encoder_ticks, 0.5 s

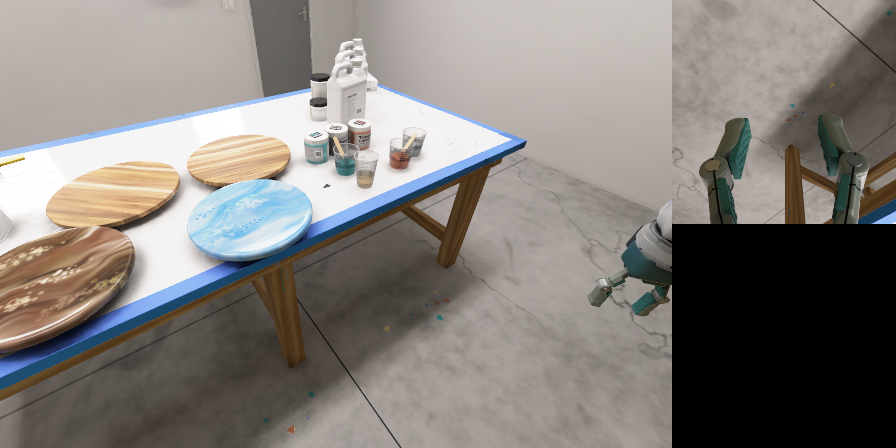R joints 21 -4 106 0 78 -20, 370 -133 254, 0 0 -100, 1 100 0, 42. Base. Camera 23 176 612, 73 21 -65, 28 -96 0
2282,2008,3251,2046,2935,1821,42,0,0,2048

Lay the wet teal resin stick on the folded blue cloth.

2283,2007,3251,2047,2934,1820,42,63,-22,2115
